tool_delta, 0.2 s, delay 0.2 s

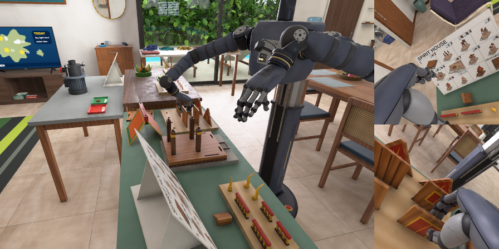R -11 519 1242, 4 100 1, 96 -4 27, 22, tips 15 28 124, 24 65 125, 6 65 125, -10 40 66, -22 39 60. L 195 250 596, 0 100 0, 85 0 52, 96, tips 15 12 123, 21 -106 124, 4 -106 125, -13 -107 122, -28 -104 102. Base. Camera 632, 0 44 90, 100 -1 0

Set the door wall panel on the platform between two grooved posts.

R500500500500500500486t500507500i500492500m500491500r500500500l500500500 L500500500500500500500 B500500500
